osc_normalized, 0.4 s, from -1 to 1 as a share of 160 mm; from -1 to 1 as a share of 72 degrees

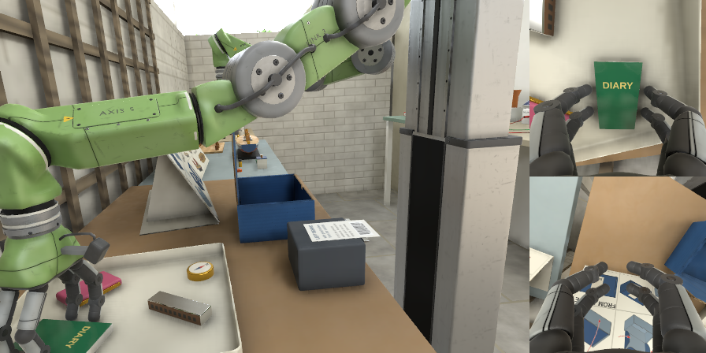R 401 -383 1018, 0 0 -100, -42 91 0, 26, tips 18 -21 147, 18 21 146, -18 21 146, -18 -21 146. L 629 335 818, 0 0 -100, 25 97 0, 73, tips 18 44 147, 18 -45 146, -18 -45 146, -18 44 146. Base. Camera 374 739 1112, -7 -97 -24, -99 9 -5

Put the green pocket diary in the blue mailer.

[0.000, 0.000, 0.000, 0.000, 0.000, 0.000, 0.59, 0.000, 0.000, 0.000, 0.000, 0.000, 0.000, 0.000, 0.000, 0.000, 0.000, 0.000, 0.000, 0.000, 0.000, 0.000, 0.000, 0.000, 0.000, 0.01, 0.000, -0.034, 0.000, 0.000, 0.028, -0.001, 0.000, 0.028, 0.000, 0.000, -0.037, -0.001, 0.000, 0.000, 0.000]
